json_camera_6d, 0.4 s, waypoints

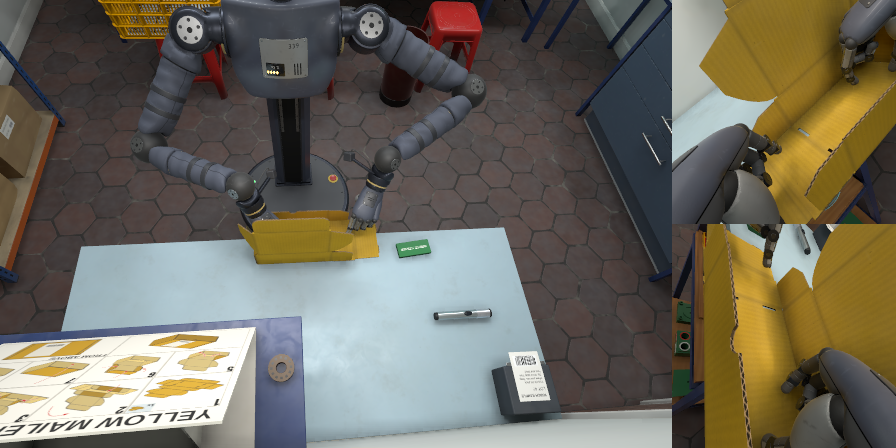R -177 54 1146, -13 54 83, 82 53 -22, 30, tips 15 16 124, 15 78 125, 6 43 74, -10 41 66, -22 39 60. L 49 -6 1163, -25 47 85, 27 -80 53, 70, tips 15 12 123, 16 -102 125, 6 -43 74, -10 -40 67, -21 -39 60. Base. Camera 1071, 6 -45 -89
{"right": {"position": [-0.177, 0.054, 1.146], "rotation": [0.559, -0.650, 0.515, 0.818, 0.532, -0.218], "gripper": 0.030, "thumb": [0.015, 0.016, 0.124], "index": [0.015, 0.078, 0.125], "middle": [0.006, 0.043, 0.074], "ring": [-0.010, 0.041, 0.066], "little": [-0.022, 0.039, 0.060]}, "left": {"position": [0.049, -0.006, 1.163], "rotation": [-0.928, -0.365, -0.073, 0.274, -0.803, 0.529], "gripper": 0.070, "thumb": [0.015, 0.012, 0.123], "index": [0.016, -0.102, 0.125], "middle": [0.006, -0.043, 0.074], "ring": [-0.010, -0.040, 0.067], "little": [-0.021, -0.039, 0.060]}, "base": [0.000, 0.000, 0.000]}

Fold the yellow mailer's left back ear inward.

{"right": {"position": [-0.179, 0.060, 1.158], "rotation": [0.561, -0.652, 0.509, 0.817, 0.533, -0.219], "gripper": 0.028, "thumb": [0.019, 0.019, 0.125], "index": [0.014, 0.081, 0.126], "middle": [0.006, 0.043, 0.074], "ring": [-0.010, 0.041, 0.065], "little": [-0.021, 0.039, 0.060]}, "left": {"position": [0.077, 0.019, 1.154], "rotation": [-0.832, -0.540, -0.127, 0.405, -0.747, 0.527], "gripper": 0.070, "thumb": [0.015, 0.013, 0.123], "index": [0.016, -0.106, 0.123], "middle": [0.006, -0.043, 0.074], "ring": [-0.010, -0.040, 0.066], "little": [-0.021, -0.039, 0.060]}, "base": [0.000, 0.000, 0.000]}
